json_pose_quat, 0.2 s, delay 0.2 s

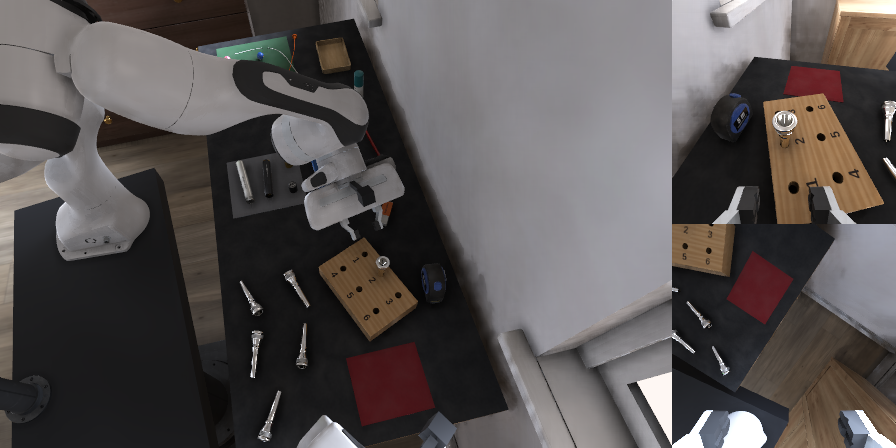R 428 -368 1053, 12 12 -99, 43 -90 -6, 80. L 583 37 890, 5 -83 -55, -100 -6 0, 36. Camera 411 -332 1630, 14 47 -87, 94 -35 -4
{"right": {"position": [0.428, -0.368, 1.053], "rotation": [0.046, -0.972, -0.218, -0.073], "gripper": 0.080}, "left": {"position": [0.583, 0.037, 0.890], "rotation": [0.324, 0.640, -0.603, 0.348], "gripper": 0.036}}

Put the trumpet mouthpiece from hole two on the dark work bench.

{"right": {"rotation": [0.046, -0.972, -0.218, -0.072]}, "left": {"position": [0.583, 0.036, 0.889], "rotation": [0.332, 0.633, -0.602, 0.354]}}
